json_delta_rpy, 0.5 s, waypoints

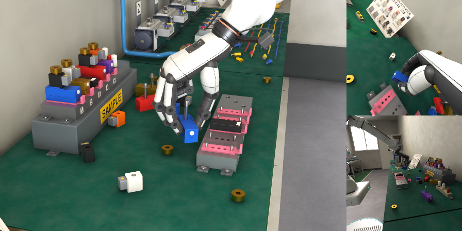R 556 299 98, 1 0 -100, 88 48 1, 23, tips 21 44 176, 34 88 178, 9 88 178, -14 60 79, -31 60 73. Base. Camera 350 1157 517, 24 -88 -41, -96 -27 2

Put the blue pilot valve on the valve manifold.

{"arm": {"position": {"x": -31.3, "y": -11.0, "z": 7.8}, "rotation": {"roll": 0.2, "pitch": 0.3, "yaw": 30.5}, "grip": 0.06, "thumb": {"thumb_x": 4.4, "thumb_y": 36.0, "thumb_z": -13.7}, "index": {"index_x": -3.1, "index_y": -19.9, "index_z": -7.0}, "middle": {"middle_x": -1.0, "middle_y": -18.0, "middle_z": -8.0}, "ring": {"ring_x": -0.2, "ring_y": 0.3, "ring_z": -0.5}, "little": {"little_x": 0.6, "little_y": 0.0, "little_z": 0.0}}, "base": {"forward": 0.2, "left": 0.0, "turn_left": 0.0}}
